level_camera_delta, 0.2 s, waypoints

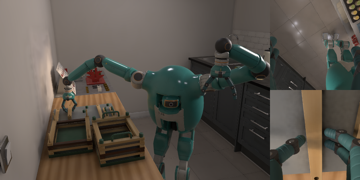R -528 715 1730, -3 100 -1, -97 -3 -25, 33, tips 0 -25 145, 12 24 146, -12 25 147. L 396 383 1087, 0 100 0, -92 0 39, 126, tips 0 75 145, 12 -74 147, -12 -74 147. Base. Camera 1552, -1 31 95, 100 2 0

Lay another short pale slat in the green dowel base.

R500499500500500500499t500502500i500498500m500498500 L501499500500500500500 B501500500
